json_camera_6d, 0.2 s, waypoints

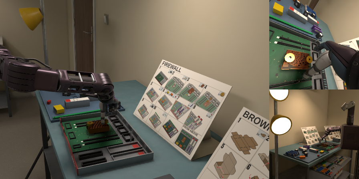R -120 112 1075, -4 94 34, 12 -34 93, 81, tips 13 -10 103, 20 89 104, 5 89 105, -8 33 56, -18 33 50. Base. Camera 554, 4 -94 -34
{"arm": {"position": [-0.120, 0.112, 1.075], "rotation": [-0.991, -0.083, 0.101, 0.123, -0.337, 0.934], "gripper": 0.081, "thumb": [0.013, -0.010, 0.103], "index": [0.020, 0.089, 0.104], "middle": [0.005, 0.089, 0.105], "ring": [-0.008, 0.033, 0.056], "little": [-0.018, 0.033, 0.050]}, "base": [0.000, 0.000, 0.000]}

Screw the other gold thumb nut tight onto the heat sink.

{"arm": {"position": [-0.122, 0.115, 1.078], "rotation": [-0.977, 0.032, -0.210, -0.208, -0.346, 0.915], "gripper": 0.050, "thumb": [0.013, 0.011, 0.105], "index": [0.019, 0.068, 0.105], "middle": [0.005, 0.070, 0.106], "ring": [-0.008, 0.034, 0.055], "little": [-0.018, 0.033, 0.050]}, "base": [0.000, 0.000, 0.000]}
